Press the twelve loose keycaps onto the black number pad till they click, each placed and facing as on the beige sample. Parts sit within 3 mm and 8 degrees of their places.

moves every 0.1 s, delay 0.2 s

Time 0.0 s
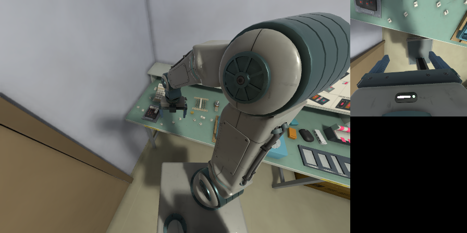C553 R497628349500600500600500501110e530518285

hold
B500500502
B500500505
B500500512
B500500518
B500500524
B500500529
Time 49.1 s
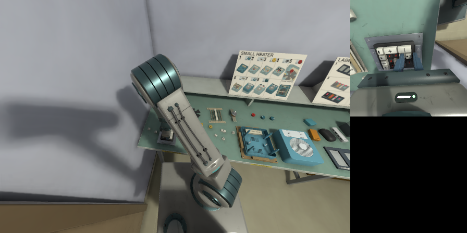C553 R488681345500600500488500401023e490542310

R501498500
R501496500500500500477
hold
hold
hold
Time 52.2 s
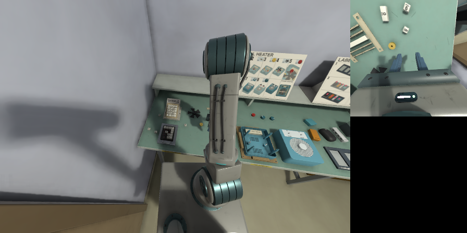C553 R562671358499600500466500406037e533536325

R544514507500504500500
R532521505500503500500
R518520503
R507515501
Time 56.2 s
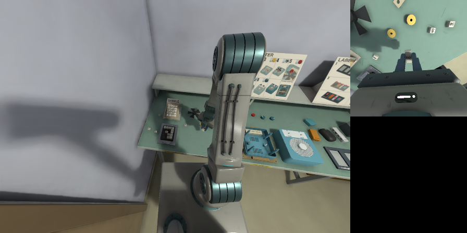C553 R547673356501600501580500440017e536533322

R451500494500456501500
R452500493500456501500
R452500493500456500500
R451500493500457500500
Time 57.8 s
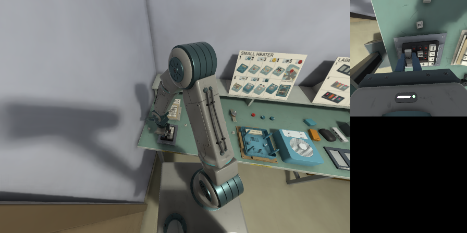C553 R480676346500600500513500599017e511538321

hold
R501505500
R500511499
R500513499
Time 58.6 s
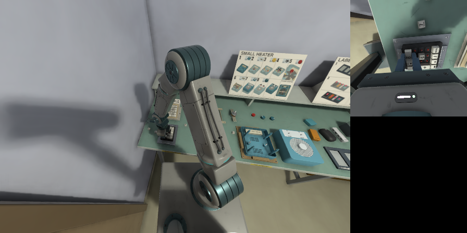C553 R480681346500600500513500599017e508541324

R500501500500500500510
R500500500500500500506
hold
hold
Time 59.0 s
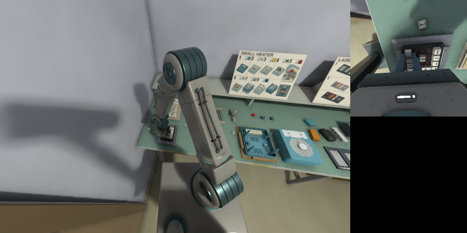C553 R480683346500600500513500599027e506542325

hold
hold
R500495500
R500491500
R500492500
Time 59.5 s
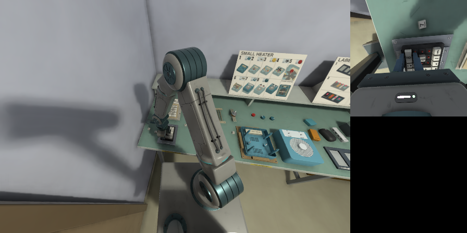C553 R480683346500600500513500599023e506542325

R500496500
hold
hold
R501500500500500500477
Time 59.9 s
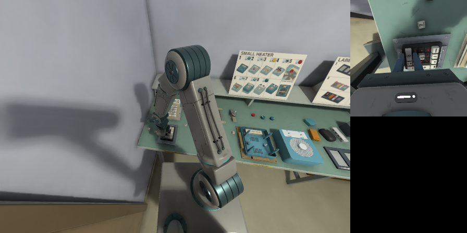C553 R480680346500600500513500599023e508541323

hold
R500500500
hold
hold
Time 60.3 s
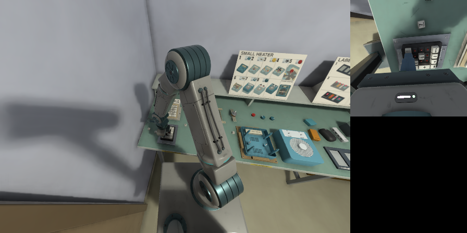C553 R480680346500600500513500599000e508541323

R500503500
R500505500
R500507500
R501508500
R501509500
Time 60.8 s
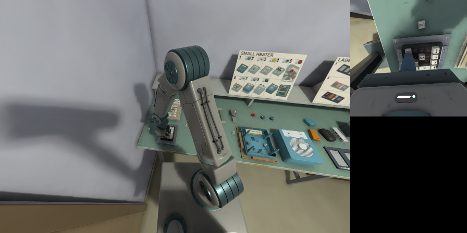C553 R480681346500600500513500599000e507541324

R500508500500500500500
hold
hold
R502500500
R505492500500500500510
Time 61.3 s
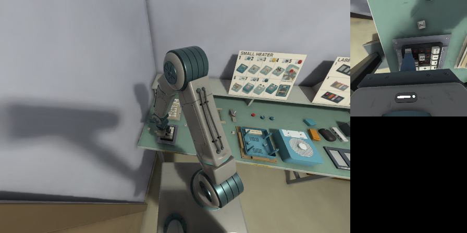C553 R480681346500600501513500599000e507542324

R516480501500500500507
R528472502500501500506
R542478503
R552488504500501500514
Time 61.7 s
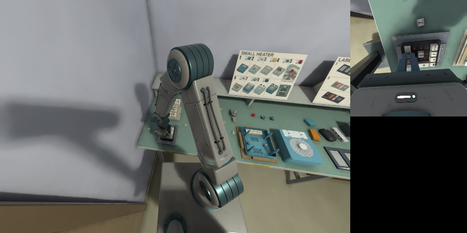C553 R483677346500600500513500599008e511538322

R557495505500501500500
R559499506499501500507
R560500505499502500500
R560500505500502499508
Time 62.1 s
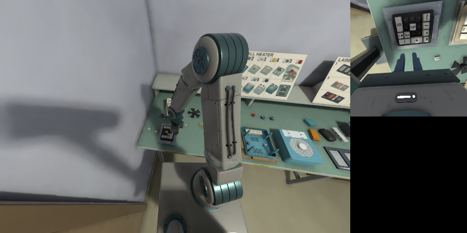C553 R504671348500600501514499599020e527532319

R559500505
R559500505500501500503
R560500505500502500500
R560500505
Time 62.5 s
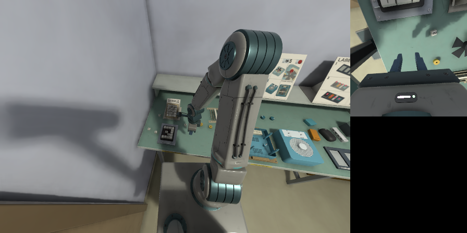C553 R529671351500600500516500599035e543531319

R559500505500501499500
R559500506500502500500
R559500505
R559499505500501499500
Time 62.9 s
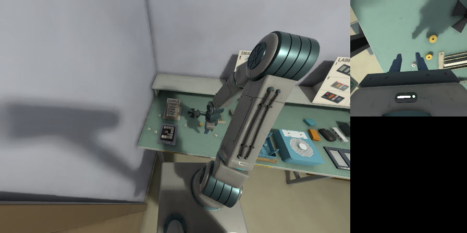C553 R555671354500600500518500598038e559532316

R559499505500501499500
R559500506500502500500
R558504505
R554508505
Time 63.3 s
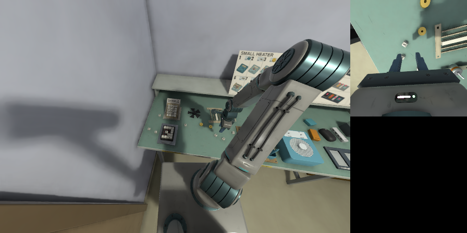C553 R580671356500600500520500598038e575535313

R542516504500501499500
R530523503
R516522502
R506515501
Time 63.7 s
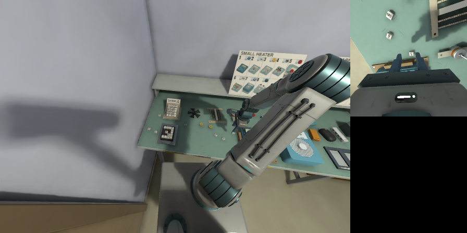C553 R602674359500600500522500598038e588543312

R501507500
R500503500
hold
hold
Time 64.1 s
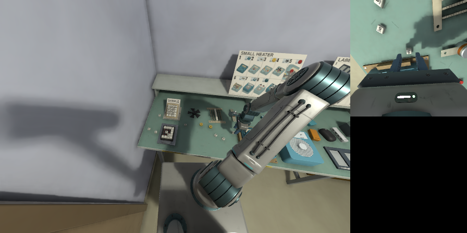C553 R607681359500600500522500597038e592548315

hold
R499508501500499500492
R499516501500498500500
R499518501501498500500
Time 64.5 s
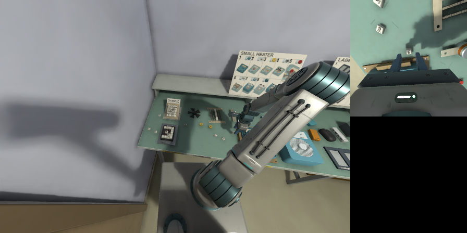C553 R607682359500600500522500597035e592548315

R500514500
R500508500
R500504501
hold
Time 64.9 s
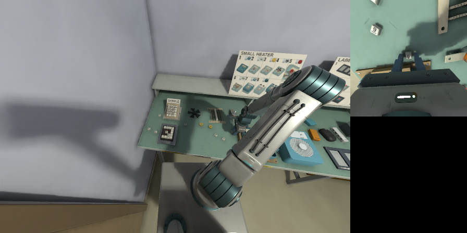C553 R607689360500600501520499598030e594553319

hold
R500500499500500500484
hold
R500500500
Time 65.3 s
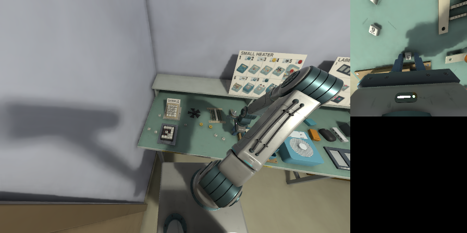C553 R607689360500600501520499598030e594553319

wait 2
R499500500500500500496
hold
R500500500
hold
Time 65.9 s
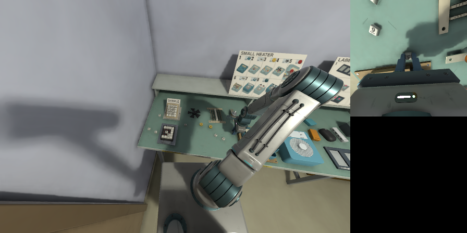C553 R606689360500600501520499598017e594553319

R500498500
R500492500
R499483500500499500500
R493472499499497500500
R485464499500495500500e481474485
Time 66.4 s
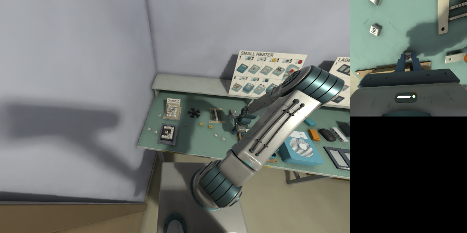C553 R606688360500600501520499598017e593552318

R470469499500489500500
R457479499500484500500
R448490499499481500500
R444497499499479500500
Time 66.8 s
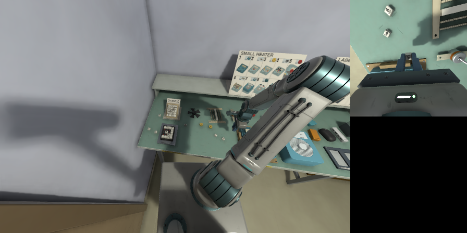C553 R600675360500600501511499599017e586542313

R441500500500478501500
R441500500500478501500
R442500499500479500500
R441500499500479500500
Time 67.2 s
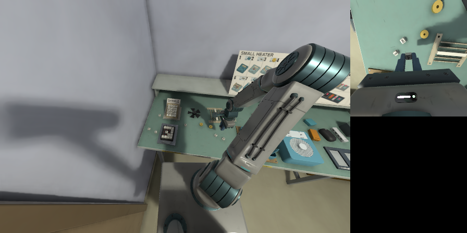C553 R576672359500600500481500598017e575537314

R441500499500478500500
R442501499500478500500
R441501499500479500500
R441500499499479501500
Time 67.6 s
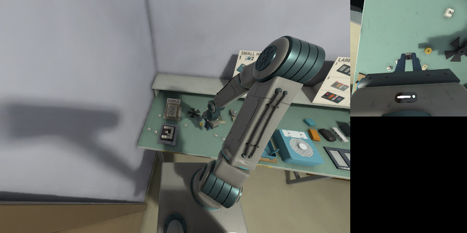C553 R551672358501600501450500587017e563535319

R442500499499478501500
R442500499500478500500
R441500499500478500500
R441500500500479500500
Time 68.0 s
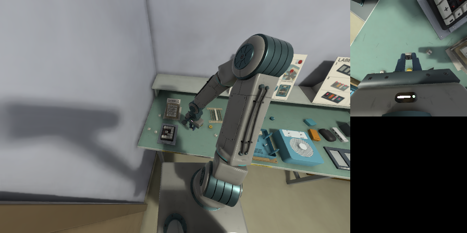C553 R526673357500600500425500567017e551536324

R442500499500479501500
R442501499500479501500
R446503499500480500500
R454505500500483500500
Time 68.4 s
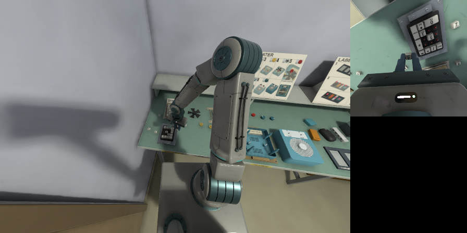C553 R500673356500600500408500539017e539539329

R468506500500488501500
R482506500501493501500
R493504499
R498501500500499500500
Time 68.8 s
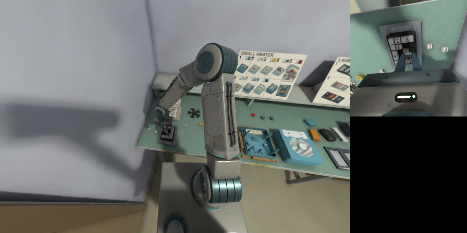C553 R481675355500600500401500515017e529545335

hold
hold
hold
R501505501
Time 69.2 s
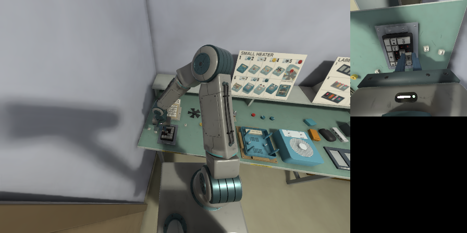C553 R479676355500600500401500512017e528546336

R501509501
R501510501
R500509501
R500507501
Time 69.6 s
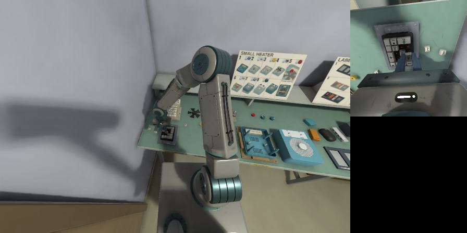C553 R479678356500600500401500512017e527547337

R500505500
hold
R501501499500500500510
R501501500500500500506
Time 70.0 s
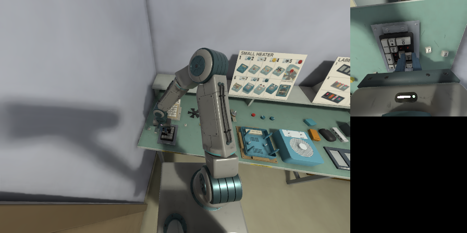C553 R479681356500600500401500512017e526549338

R500500500
hold
hold
hold
